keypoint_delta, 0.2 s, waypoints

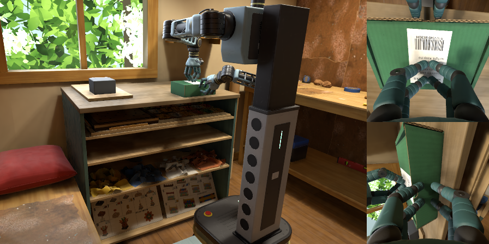R 129 280 1594, -49 50 72, 28 87 -41, 11, tips 19 -14 131, 19 14 131, -19 13 131, -19 -14 131. L 63 243 1687, -2 100 2, -83 0 -56, 0, tips 19 9 130, 19 -7 130, -19 -7 130, -19 8 130. Base. Camera 1180, 1 29 96, 100 -4 0

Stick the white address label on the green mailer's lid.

R500500500499496502501504498t500501499i500500500m500500500r500500500 L503504494497499498504499504t500502500i500497501m500497501r500503501
